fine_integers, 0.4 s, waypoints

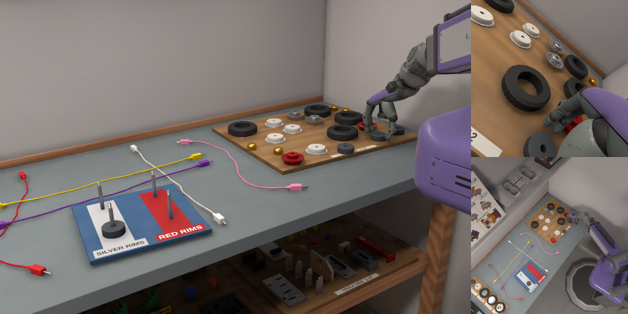R 569 -282 33, 0 0 -100, 100 -10 0, 52, tips 15 14 122, 23 81 123, 7 81 122, -8 31 78, -18 32 70. Base. Camera -196 693 447, 77 -52 -37, -57 -82 -3
56945,-28200,3253,23266,21083,11,5177,1513,1429,12179,2334,8120,12275,663,8092,12249,-831,3133,7829,-1829,3232,7019,0,0,0

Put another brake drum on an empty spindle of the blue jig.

56968,-28206,2485,23261,21079,2,3635,1515,1916,12185,2333,7287,12265,662,7194,12250,-833,3127,7814,-1811,3248,7055,-1,1,0
